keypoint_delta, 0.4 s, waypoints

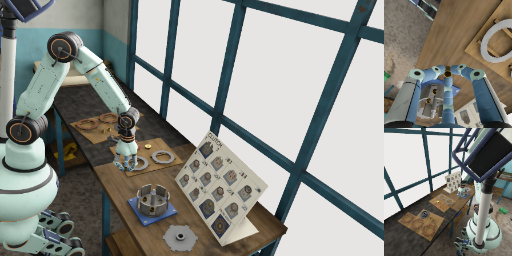R -178 819 1062, -1 100 1, 82 0 58, 13, tips 0 -15 146, 12 7 146, -13 8 146. Base. Camera 922, 7 48 88, 99 -15 0

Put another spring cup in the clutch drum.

R600499369512500505491500490t500505498i493496497m506496497 B500500500
